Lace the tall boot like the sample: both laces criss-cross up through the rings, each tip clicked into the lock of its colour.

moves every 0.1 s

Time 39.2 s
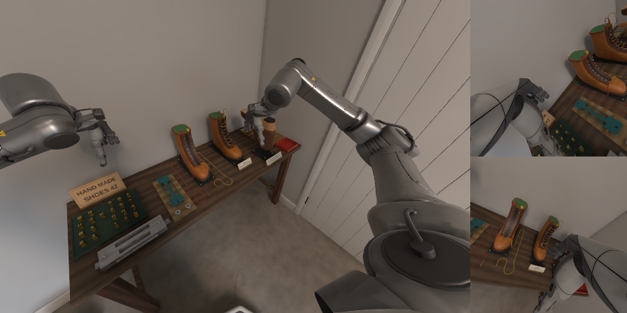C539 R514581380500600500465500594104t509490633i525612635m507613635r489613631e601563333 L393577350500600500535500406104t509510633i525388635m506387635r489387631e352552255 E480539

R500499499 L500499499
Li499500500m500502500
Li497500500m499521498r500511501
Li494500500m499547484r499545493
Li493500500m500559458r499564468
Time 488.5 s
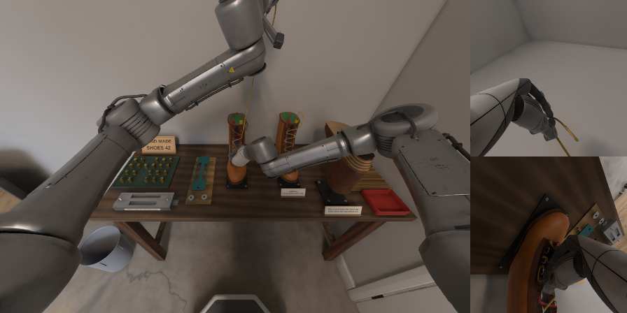C542 R499619390482524595446578470000t518543623i520557624m507547580r489543572e593548322 L522488397518523596458590487000t517463626i521448622m507451567r488453560e431549330 E500542

Rt501506500 Lt503482493
Rt500503499i500497498 Lt503482493
Rt501506497i501493496m500500498r500500498 Lt503482493
Rt501508496i502491495m500500496r500500497 Lt503482493
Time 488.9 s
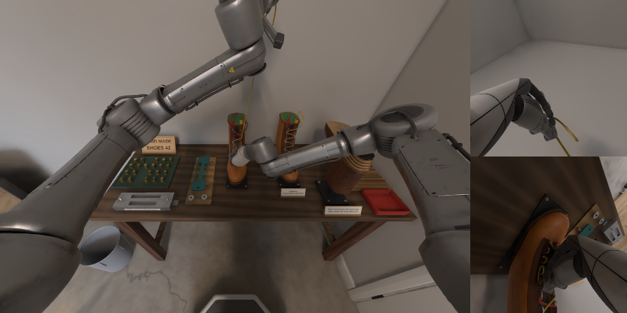C542 R499619390482524595446578470000t519544623i519557625m507547580r489543571e593548322 L522488397518523596458590487000t517463626i521448622m507451567r488453560e431549330 E500542

Rr500500497 Lt503482493
Rm500500497r500500497 Lt503482493
Rm500500497r500500497 Lt503482493
Rm500500497r500500497 Lt503482493
Rm500500497r500500497 L500497497t503482493
R501498498m500500497r500501497 L500499497t503482493
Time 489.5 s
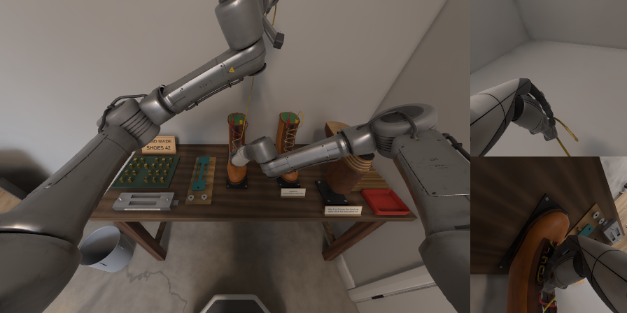C542 R499619390482524595446578470000t519544623i520556625m507547573r489543566e593548322 L522488397518523596458590487000t517463626i521448622m507451567r488453560e431549330 E500542

R500497497m500500497r500501497 L499501497t503482493
R500496496m500500497r500501497 L499503498t503482493
R500495494t501507497i501493496m500500497 L498505498t503483493i500505498
R500494493t501506498i500494497m500501498r500501499 L498506498t503483493
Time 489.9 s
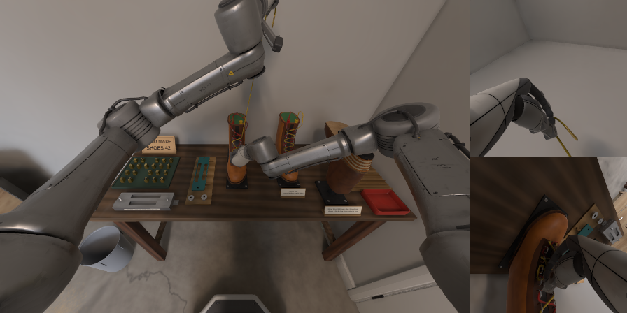C542 R499618389482524595446578470000t519545623i520556625m507547570r489545562e594548322 L522490397518522596458590487000t517461626i521448622m507451567r488453560e431550330 E500542

R500494494t501505498i500495497m500501501r500501501 L498505499
Rm500500503r500500502 L499503500t502484493
Rr500500503
Rm500500503
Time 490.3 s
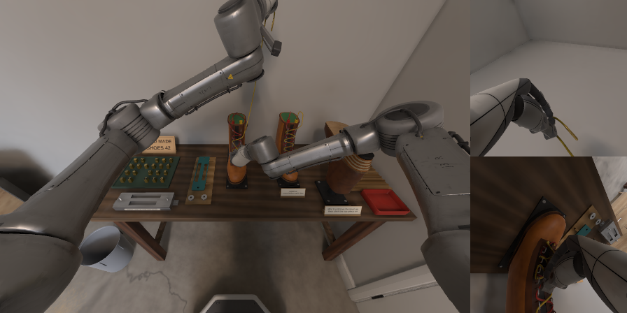C542 R499617388482524595446578470000t519545623i519556624m507547571r489545564e594547322 L521492397518523596458590487000t517461626i521448622m507451567r488453560e430552330 E500542

hold
hold
hold
hold
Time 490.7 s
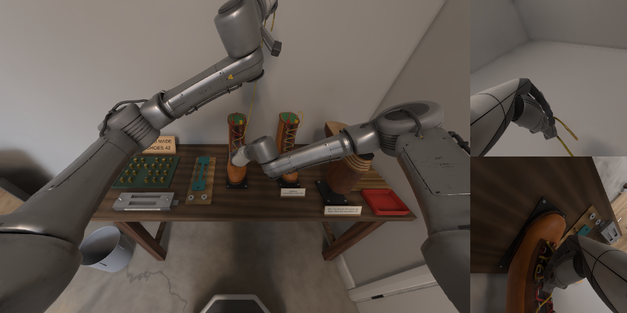C542 R499617388482524595446578470000t519545623i519556624m507547573r489545565e594547322 L521492397518523596458590487000t517461626i521448622m507451567r488453560e430552330 E500542

hold
Rm500500501
Rt501503498i501497498m500500502r500499501
Rt500499499i500501499r500499504
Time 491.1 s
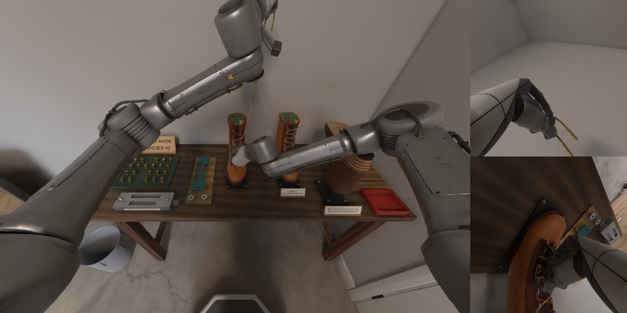C542 R499617388482524595446578470000t519545623i520557624m507547574r489545565e594547322 L521492397518523596458590487000t517461626i521448622m507451567r488453560e430552330 E500542

Rt499494499i499506499m500500502r500499505
Rt499493500i499507500m500500502r500499505
Rm500500502
Rm500500502
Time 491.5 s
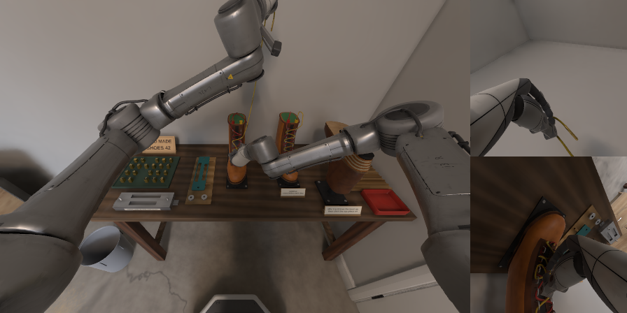C542 R499617388482524595446578470001t518538623i519563624m507547576r489543571e594547322 L521492397518523596458590487000t517461626i521448622m507451567r488453560e430552330 E500542

Rm500500502r500500501
Rm499500502
R498499499498500497500m499500502
R497499500495500492500m500500502
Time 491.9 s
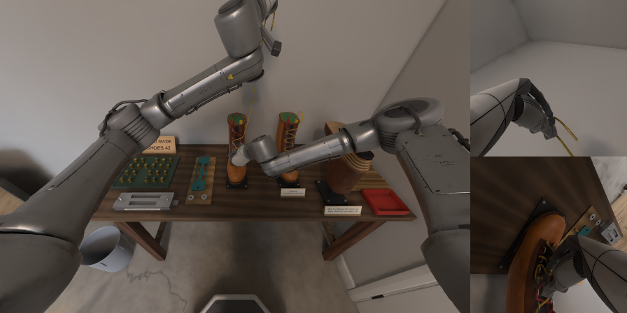C542 R499617388482525595447579469001t518538623i519564624m507547578r489543571e593545322 L521492397518523596458590487000t517461626i521448622m507451567r488453560e430552330 E500542

R496499501492500488500m500500502
R496500502491500486500
R497501504493501490500
R499502505
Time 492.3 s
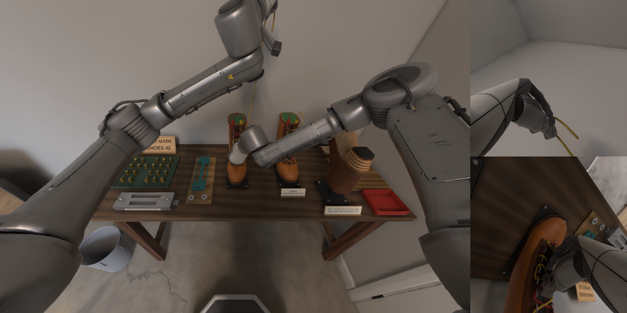C542 R498618389488538592460583461001t518538623i519564624m507547580r489543571e580530325 L521492397518523596458590487000t517461626i521448622m507451567r488453560e431552330 E500542

R500503504
R501502503500500499500
R500501501500500499500
R500500500
